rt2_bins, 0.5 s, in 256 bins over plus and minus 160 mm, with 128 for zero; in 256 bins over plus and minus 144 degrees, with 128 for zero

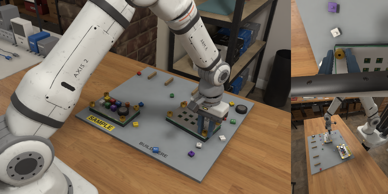R 563 -167 901, 1 -1 -100, 1 100 -1, 25. Base. Camera -94 -450 1508, 64 52 -57, 63 -78 0

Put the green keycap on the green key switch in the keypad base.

0 127 128 133 128 128 126 193 128 128 128
